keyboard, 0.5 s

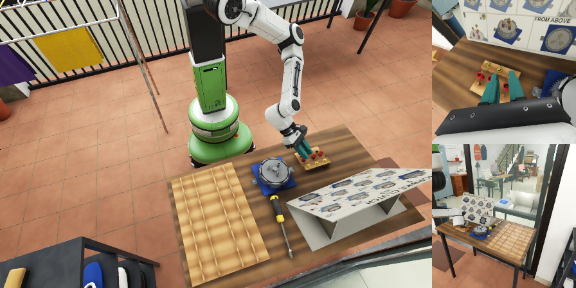R 333 822 485, 60 61 -52, -66 0 -75, 23. Base. Camera 884, -6 83 56, 100 7 0

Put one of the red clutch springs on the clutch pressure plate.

> d1 f28
